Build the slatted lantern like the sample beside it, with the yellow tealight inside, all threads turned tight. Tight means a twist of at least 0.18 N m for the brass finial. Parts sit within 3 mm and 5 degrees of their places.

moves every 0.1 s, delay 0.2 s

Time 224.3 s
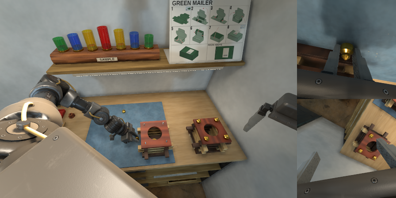C546 R581573285500600500427500568110e610476233 L483682341553585504492500600024e401580345 E532546

L474500498
L481503498
L489504499500500500510
hold
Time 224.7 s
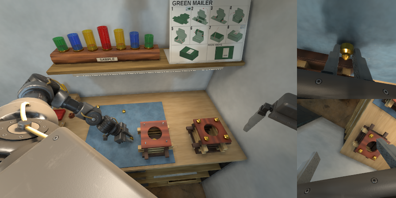C546 R581573285500600500427500568110e610476233 L474682341553585504492500600024e394577342 E532546

hold
hold
hold
hold
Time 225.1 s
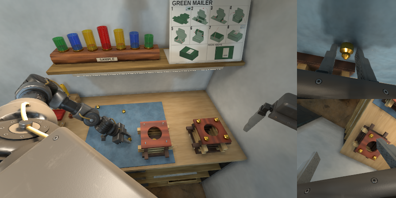C546 R581573285500600500427500568110e609476233 L472683340553585504491500600034e392577340 E532546

L500501500500500504500
L500502499499500511500e514497512
L500502499499500516500
L500502500498500519500
